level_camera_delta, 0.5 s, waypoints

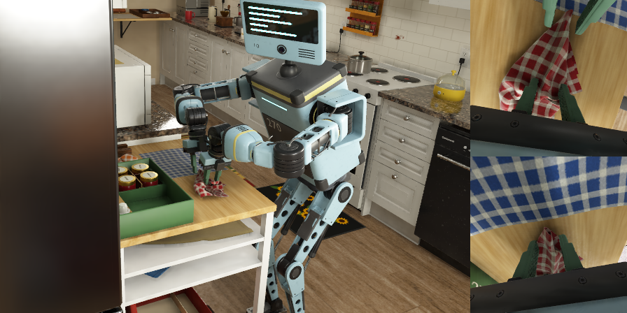R -87 813 1789, 13 96 -23, 86 0 50, 34. L -39 812 1700, -13 96 23, 87 0 49, 34. Base. Camera 848, 2 39 92, 100 -6 0

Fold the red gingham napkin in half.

R498452516502496501500 L521451484499498500500 B500500500
